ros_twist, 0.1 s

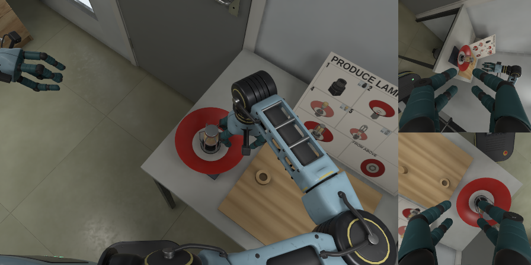R 407 -390 260, -2 -1 -100, 10 99 -1, 46, tips 19 -31 131, 19 31 131, -19 31 131, -19 -31 131. L 559 79 335, -5 -86 -51, -1 -51 86, 26, tips 18 21 131, 19 -21 131, -19 -21 131, -19 21 131. Base. Camera 113 -276 981, 40 -1 -92, -3 -100 -1

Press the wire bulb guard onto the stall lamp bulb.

finished: true
